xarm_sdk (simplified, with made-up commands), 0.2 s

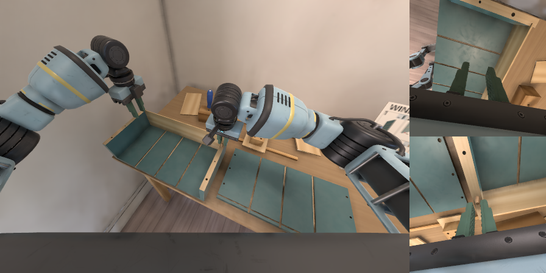R 507 -69 149, 16 -7 -99, 42 91 0, 12. L 602 259 218, 1 0 -100, 94 -35 0, 30. Base. Head 0 50. Camera 183 0 565, 64 0 -77, 0 -100 0
right.set_servo_cartesian([507.1, -69.5, 149.2, 179.8, 9.7, 155.3])
right.set_gripper_position(92)
left.set_servo_cartesian([602.0, 259.3, 218.3, 179.7, -0.3, 69.4])
left.set_gripper_position(234)
base.move(0.0, 0.0, 0.0)
head.move(0.0, 50.0)

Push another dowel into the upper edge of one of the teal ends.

right.set_servo_cartesian([507.2, -69.5, 153.2, 179.9, 9.6, 155.3])
